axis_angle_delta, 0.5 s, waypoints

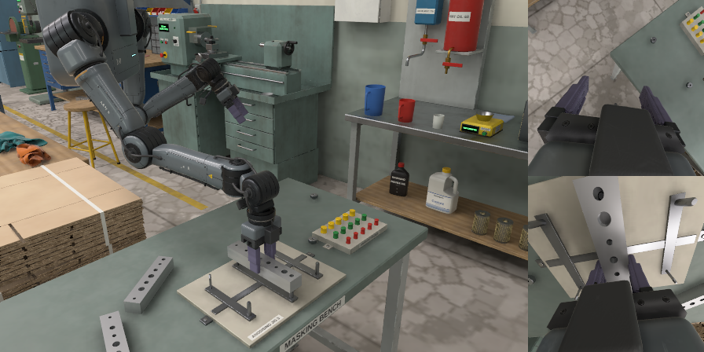R 543 -476 888, 0 0 -100, -66 -75 0, 42. L 429 203 1084, 56 0 -83, 0 -100 0, 94. Base. Camera 613 -1413 1526, -6 92 -39, 100 6 -2

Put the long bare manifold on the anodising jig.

right position: 0.0 -0.1 -1.3; gripper: 2.9
left position: 0.0 0.0 0.0
base: 0.0 0.0 0.0
